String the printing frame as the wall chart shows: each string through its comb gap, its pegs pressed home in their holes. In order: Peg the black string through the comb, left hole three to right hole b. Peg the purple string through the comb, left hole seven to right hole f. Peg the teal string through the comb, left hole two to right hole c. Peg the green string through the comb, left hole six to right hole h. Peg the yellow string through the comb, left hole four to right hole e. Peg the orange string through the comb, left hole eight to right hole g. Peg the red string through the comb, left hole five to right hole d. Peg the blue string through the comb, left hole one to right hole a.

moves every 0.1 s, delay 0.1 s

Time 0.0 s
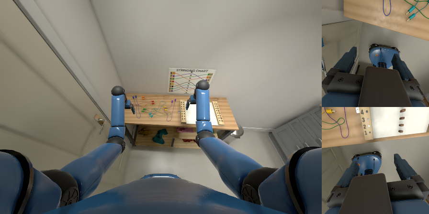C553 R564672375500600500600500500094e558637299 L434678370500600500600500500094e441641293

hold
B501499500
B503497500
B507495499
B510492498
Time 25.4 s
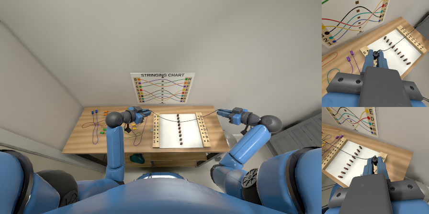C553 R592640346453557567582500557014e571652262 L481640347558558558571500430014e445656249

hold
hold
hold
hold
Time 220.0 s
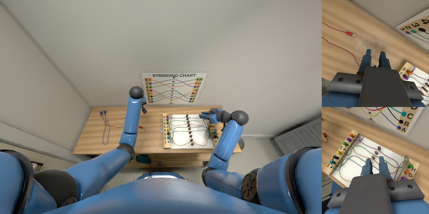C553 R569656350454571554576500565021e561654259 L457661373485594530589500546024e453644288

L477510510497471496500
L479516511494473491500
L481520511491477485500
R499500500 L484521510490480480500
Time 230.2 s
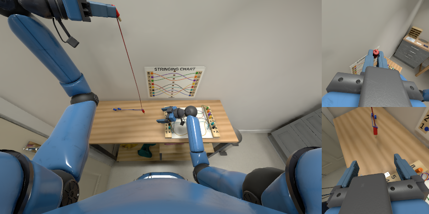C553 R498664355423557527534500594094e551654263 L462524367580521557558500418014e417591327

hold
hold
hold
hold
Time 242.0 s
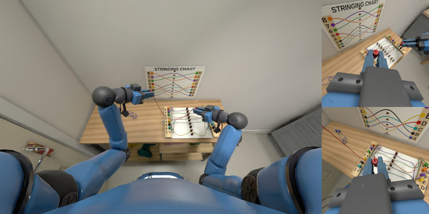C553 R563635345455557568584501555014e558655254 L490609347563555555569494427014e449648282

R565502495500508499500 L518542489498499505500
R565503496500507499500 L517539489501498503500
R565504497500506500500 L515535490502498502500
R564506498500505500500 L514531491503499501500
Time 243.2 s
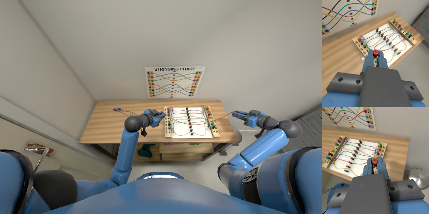C553 R614640343465558574590501543014e579650262 L503640341558557558571500429014e446656248

hold
hold
hold
hold
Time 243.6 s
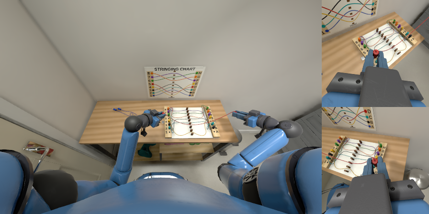C553 R614640343465558574590501543014e579650262 L503640341558557558571500429014e446656248

L500500500
hold
hold
hold
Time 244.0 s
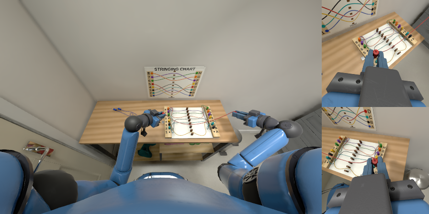C553 R614640343465558574590501543014e579650262 L503641342558557558571500429014e447656248

hold
hold
hold
hold
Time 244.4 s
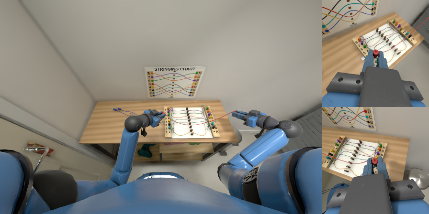C553 R614640343465558574590501543014e579650262 L503641342558557558571500429014e446656248

hold
R500500499
R500500498 L500499498
R500499498 L500499497
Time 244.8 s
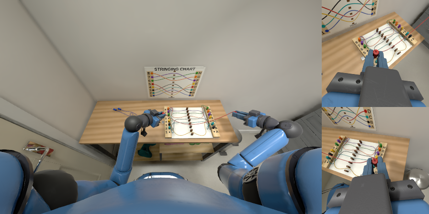C553 R614640342465558574590501543014e579650262 L503640341558557558571500429014e446656248

R500499497 L500500497
R500500497 L500500497
R500500497
L500500498
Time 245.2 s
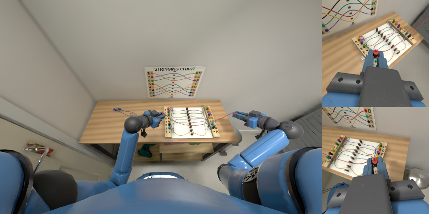C553 R614640341465558574590501543014e579650262 L503640340558557558571500429014e446656247

R500502499 L501502498
R498512499501499500500 L503512499500500501500
R495524500 L506523501
R489532500501497499500 L510531501500502500500
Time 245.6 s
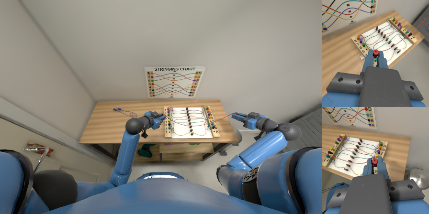C553 R612648341464557574590500544014e576651260 L505648340558557558570500429014e445656244

R482536500500495499500 L515536500500504500500
R471532501500492500500 L526532502500505500500
R461526502500489500500 L536526504500508500500
R458522505500486500500 L541522508500511501500
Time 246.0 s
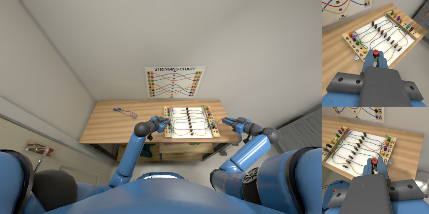C553 R601660342456557569584499554014e567654256 L516660341563558553564500423014e445656244

R460521508500484500500 L541520513500512500500
R466524512499481500500 L534523519500514500500
R475527516499479500500 L524527525500516500500
R488526521500477500500 L512526531499517500500
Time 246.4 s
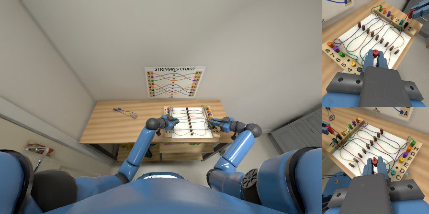C553 R585672349435557551562500579014e568653260 L532673351573558536544500410014e452655258

R500522523500477500500 L500521534500518500500
R510514521500479501500 L489513531500516500500
R517508517501482503500 L481506525500513500500
R519503512503487506500 L481501516500509500500
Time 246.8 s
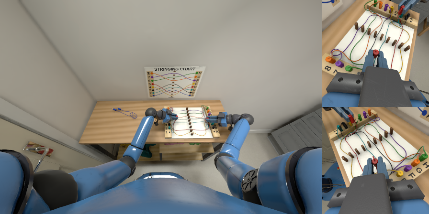C553 R589678356422555531537500593014e582644277 L528678362579558520524500403014e455650274

R518500507504491510500 L484498508500506500500
R516498504505495512500 L487498503
R515497503505497512500 L489499502500502500500
R514499500502498507500 L486500502500503500500
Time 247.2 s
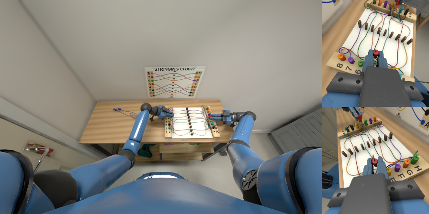C553 R596678359411538526527498596014e596632289 L522678365580558514518500402014e454648279

R514502498499498500500 L482502502
R509506498497499492500 L486506501500502500500
R505509499495499485500 L492508500
R501510499495500485500 L496508500
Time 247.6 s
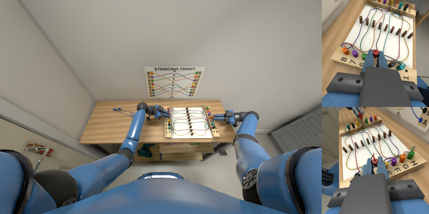C553 R601680359415548522525500597014e597630290 L516680365581558512515500401014e452648280

R500507499497500488500 L498508500
R500505500499500493500 L500505500
hold
R500500500
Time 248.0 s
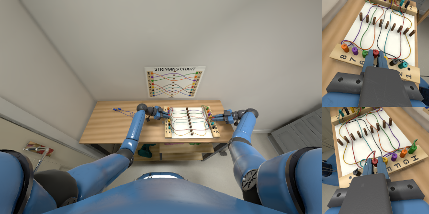C553 R601682359421558521525499597014e594633289 L516682365581558512515500401014e452648280

hold
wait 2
R499500499 L499499499
R499500499
hold
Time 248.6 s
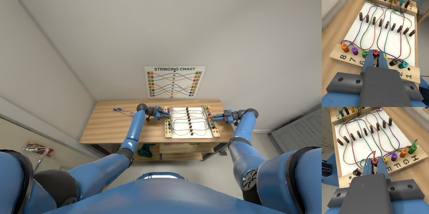C553 R601682358421558521525499597014e594633288 L516682365581558512515500401014e452648280

hold
R499501499499500500500 L500502500
R499504499 L501505500
R499505499 L501506500
R500505499 L500505500
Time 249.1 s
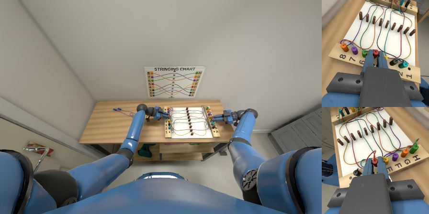C553 R600683358421558521525500597014e594633289 L516684365581558512515500401014e452648280

R500505499 L500505500
R500504500 L500505499
R500503500
hold
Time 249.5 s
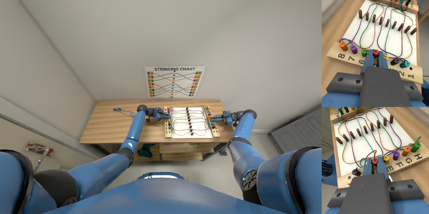C553 R600685358421558521525500597014e594633289 L516685365581557512515500401014e452648280

L500502500500500500500
hold
R500501500
R500503500 L500504500
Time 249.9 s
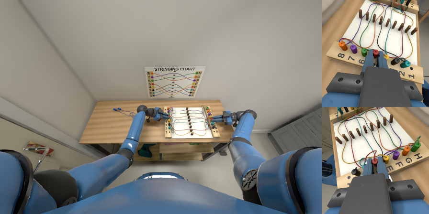C553 R600685358421558521526500597014e594633289 L516686365581557512515500401014e452648280

R500506500 L500506500500500501500
R500507500499500499500 L500507500
R499507500 L500507500499500502500
R499508500499500498500 L500509500
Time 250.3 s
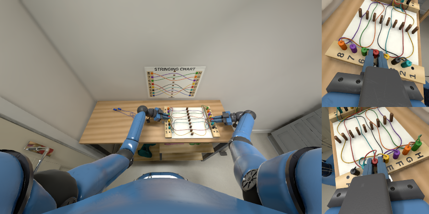C553 R601687358421558521525500597014e595632290 L516687365581557512515500401014e452648280

R499509500 L500510500
R499511500 L500512501
R500511500 L500511501
L500511500
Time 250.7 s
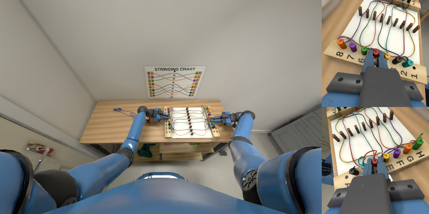C553 R601689359422558521526499597014e596631291 L516688366581557512514500401014e453648282

hold
L501510500499500504500
hold
hold
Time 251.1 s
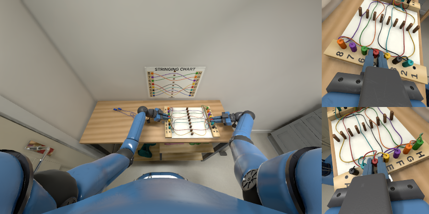C553 R601689359421558521525499597014e596631292 L516688366581557513515501401014e453648282

R500504500 L500505500
R500500499498500498510 L499501499499500503510
R500499499499500499506 L499500499499500502507
hold
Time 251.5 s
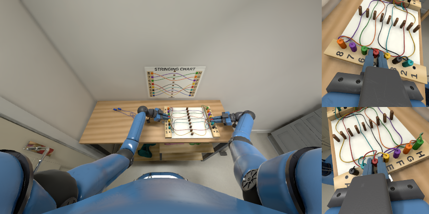C553 R600688358422559521525500597014e594633289 L515688365580558512515500401015e452648279

hold
hold
L500499500
R501498500 L499498500
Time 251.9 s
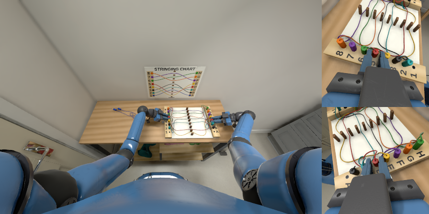C553 R600688358422559521526500597020e594633289 L515688365580559512515500401021e452648280

R507493498 L493493499
R514485496 L485487498
R515476497501501502500 L478478499500501502500
R513471500502503504500 L473471501499502504500
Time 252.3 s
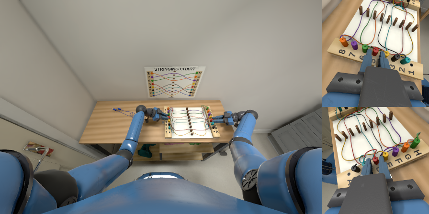C553 R604684357422559521526500597020e596632288 L511684364579560512515500401021e450649279

R507471505502505499500 L465469507499505509500
R499473509502507493500 L458471513498507515503
R485473508502509493500 L451478518498509520500
R472473502502510498500 L446487520499511523500
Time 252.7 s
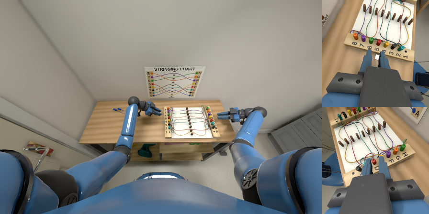C553 R605669360428562532536495593020e591637284 L491670370565576504505501400021e448644290

R461481492502507505500 L444494521500512522500
R454490483502504512500 L443497521500512519500
R455497478502502515500 L443500520501512515500
R459500478500501512500 L446502519502512513500
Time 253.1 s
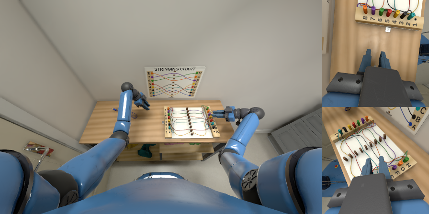C553 R589664355425554539544497590020e579647272 L470669378544590496489501401024e444633304

R462500484495503498500 L455504515503511519500
R463497490490506484500 L464505512506509525500
R462490492490509484500 L467504512508508528500
R460486491494510489500 L465502512508508528500
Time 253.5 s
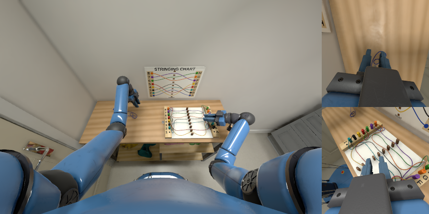C553 R572663349433564539551501586020e566653264 L451671384515599497474501403024e444630308

R465484492497509494500 L462502513508508526500
R473484494498507498500 L460505514508509524500
R485490497 L464506513507509520500
R496497499500500500500 L471506510506507515500
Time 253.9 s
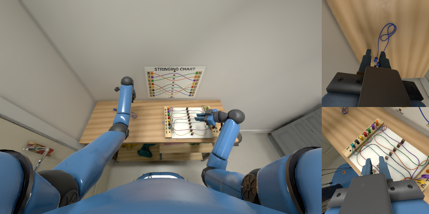C553 R558656346444571543561500579020e560654259 L433673391476596511460500408024e446631306

L483504506503504509500
hold
hold
hold
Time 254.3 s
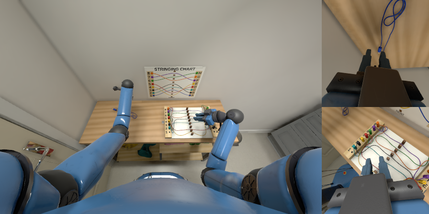C553 R558656346444571543561500579020e560654259 L428674393469594514457500410024e446632305

B499501500
B498508500
B498521500
R497499499 B497534500
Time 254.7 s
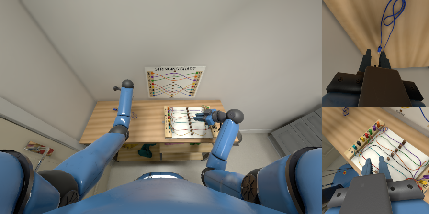C553 R557656346444571543561501579020e557654259 L427673393468594514457499410024e442632305

B495542500
B495544501
B496541501
B497531500
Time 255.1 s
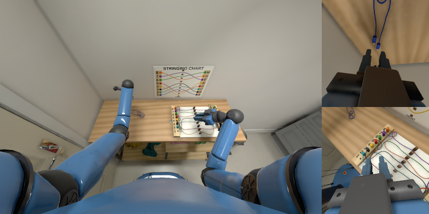C553 R559655346444571543561500579020e562654259 L429674393469594514457500410024e448632306

B498516499
hold
hold
hold
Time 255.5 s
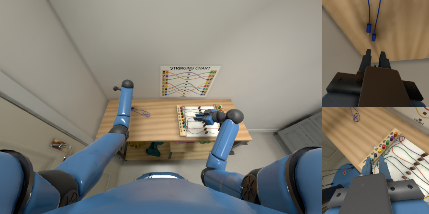C553 R558656346444571543561500579020e561654259 L428674393469594514457500410024e446632305

hold
hold
L497500500
hold
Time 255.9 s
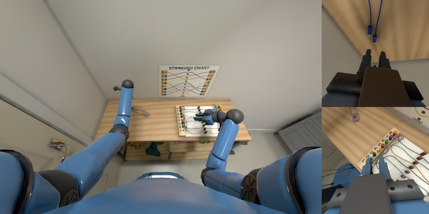C553 R558656346444571543561500579020e561654259 L429674393469594514457500410024e446632306

hold
hold
hold
L495507502502499505500
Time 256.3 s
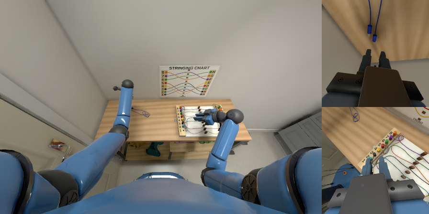C553 R558656346444571543561500579020e560654259 L428674393469594514457500410024e445632305

L492515504505499510500
L491522505506499513500
L491526507507499514500
L494528505505499510500
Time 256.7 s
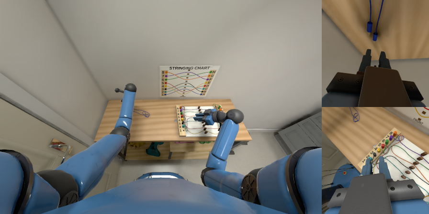C553 R558656346444571543561500579020e560654259 L424683395452585521459500409024e448634303

L497530502503500506500
L498527501
L499522500
L500516500
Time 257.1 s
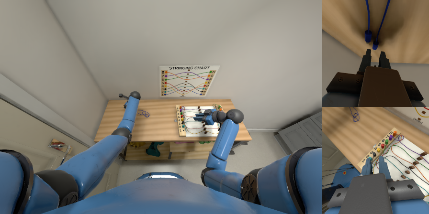C553 R558656346444571543561500579020e560654259 L423694396448582523459500409024e449634303

L500512500
L500506500
hold
hold
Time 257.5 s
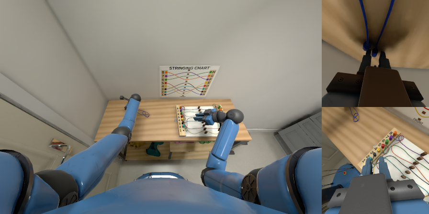C553 R558656346444571543561500579020e560654259 L423697396448582524459500409024e449633305

hold
hold
L501502499500500500476
hold
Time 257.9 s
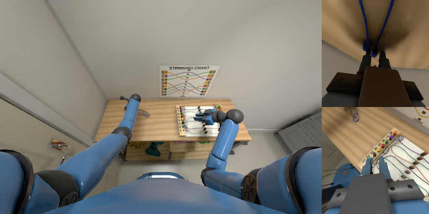C553 R558656346444571543561500579020e560654259 L423698396448582524459500409024e449633304

hold
L500501500499500500500
hold
hold
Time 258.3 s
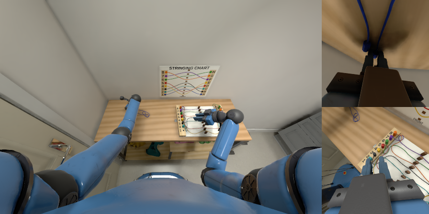C553 R558656346444571543561500579020e560654259 L423698396447582523459500409014e449633304

hold
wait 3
L500500501
hold
hold
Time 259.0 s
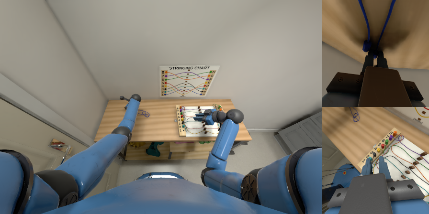C553 R558656346444571543561500579020e560654259 L423698396448582523459500409014e449633305

hold
R493499502500500500540 L500484500499499499500
R486498505501500500540 L501467500499498497500
R480498506501499501540 L502454500498496494500
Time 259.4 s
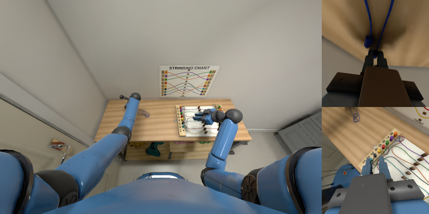C553 R555656347444571543561500579020e559654259 L423691396449583522460500408014e449633304

R477498507501499501540 L504446500496494490500
R475498508501499501540 L507440501495491485500
R474498508501499502540 L509439500494488484500
R474498509501499502532 L509439500495486491500
